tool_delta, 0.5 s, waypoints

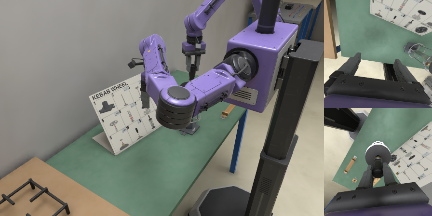R 139 516 1125, 0 100 0, -97 0 -26, 29. L -34 538 890, 0 100 0, 56 0 83, 94. Base. Camera 865, 0 55 84, 100 0 0

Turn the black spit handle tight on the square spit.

R500500501500500571471 L500500500 B500500500
